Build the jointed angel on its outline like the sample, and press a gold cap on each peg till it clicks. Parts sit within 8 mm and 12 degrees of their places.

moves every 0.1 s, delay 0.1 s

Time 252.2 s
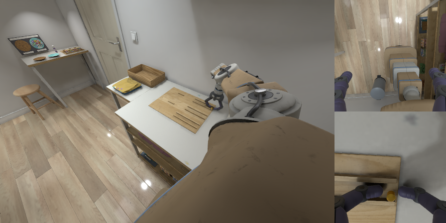C544 R586645403500600500578500438024t500480630i500520631e565557353 L407543262500600500565500576126t500575646i500426647e429476205 E450545

hold
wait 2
R499490497
R499483497
R500479497t500501500
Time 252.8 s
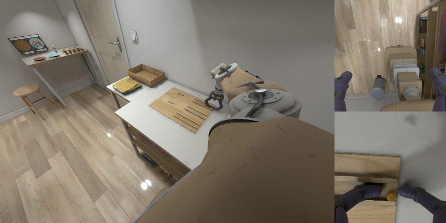C544 R585643403500600500578500438026t500478631i500520631e565554353 L407543262500600500565500576126t500575646i500426647e429476205 E450545

R500480496
R499487496
hold
R500498496
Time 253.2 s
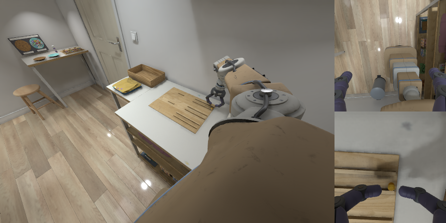C544 R585637403500600500578500438025t500479630i500520631e566551353 L407543262500600500565500576126t500575646i500426647e429476205 E450545

hold
hold
hold
hold
R498497494500504500500t500505500i500495500
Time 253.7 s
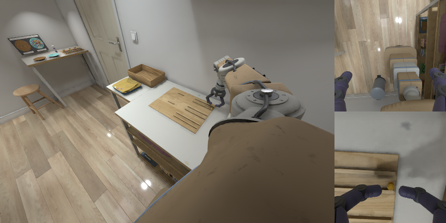C544 R586637403500600500578500438025t500479630i500520631e566551353 L407543262500600500565500576126t500575646i500426647e429476205 E450545

R496494492500507500500e514493496
R496494491500511500500i500495500e523489493
R496495491501514500500t500503500i500495500e524492492
R497497493501510500500i500495500e512498495
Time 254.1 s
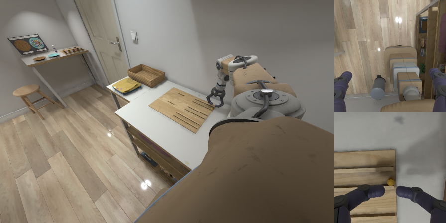C544 R584636400500600500567500426014t500484630i500515631e575547350 L407543262500600500565500576126t500575646i500426647e429476205 E450545

Rt500503500e501500500 L500499498
Rt500501499i500499499
Rt500503497i500493496
Rt500502500i500499500
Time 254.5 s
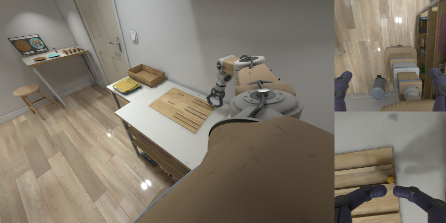C544 R584636400500600500565500424007t500487629i500511630e576547350 L407544262500600500565500576126t500575646i500426647e429476205 E450545

Rt500503498i500494497
R500497496t500507497i500490495
R500497495t500500501i500502501
hold
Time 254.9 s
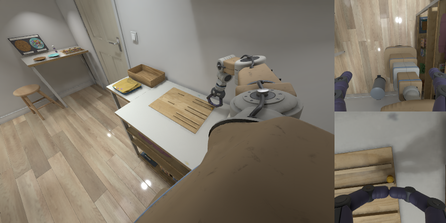C544 R584636400500600500565500424000t500491628i500505627e578546349 L407543262500600500565500576126t500575646i500426647e429476205 E450545

hold
hold
hold
R500503498
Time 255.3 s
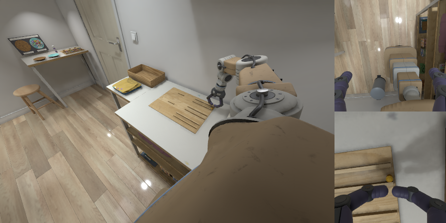C544 R584636399500600500565500424005t500489630i500510630e578546349 L407543262500600500565500576126t500575646i500426647e429476205 E450545

R500508499500500501500
R500510499
R499509499
R499508499500500500500
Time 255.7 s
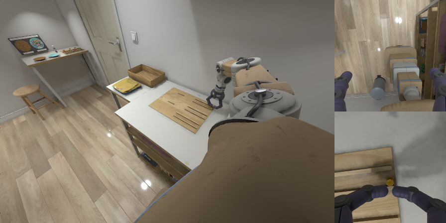C544 R584640400499600500565500424005t500489630i500510630e574550350 L407543262500600500565500576126t500575646i500426647e429476205 E450545

R500506498
R500504497
R500503497
hold
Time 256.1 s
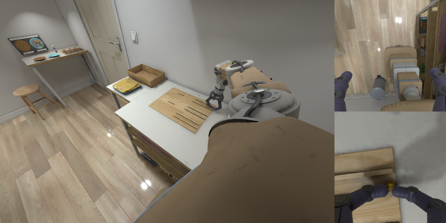C544 R584643400499600500565500424005t500489630i500510629e572552351 L407543262500600500565500576126t500575646i500426647e429476205 E450545

Ri500501502
hold
hold
R497501500i500502503
R494500503
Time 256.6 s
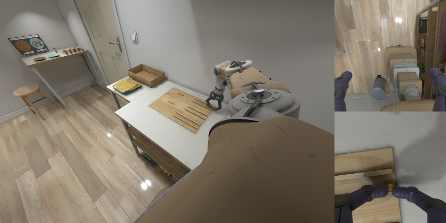C544 R584643400499600500565500424005t500489630i500510629e570553352 L407544263500600500565500576126t500575646i500426647e429476205 E450545

R491500506500500500500
R491500507i500503504
R491499508
R491499507
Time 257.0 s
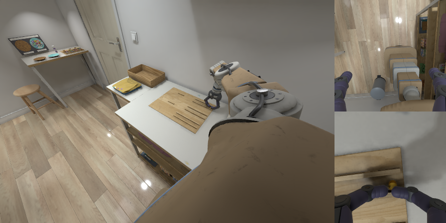C544 R581643404500600499565500424005t500489630i500510629e562556354 L407544263500600500565500576126t500575646i500426647e429476205 E450545

R492500506i500503504
R493499506i500503504
R495495503i500503504
R497492500
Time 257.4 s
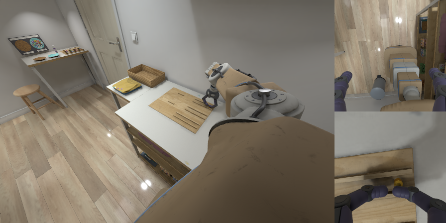C544 R578642407500600499565500424006t500489630i500511631e558557354 L407543263500600500565500576126t500575646i500426647e429476205 E450545

R499492498
Ri500499498
Ri500498497
hold
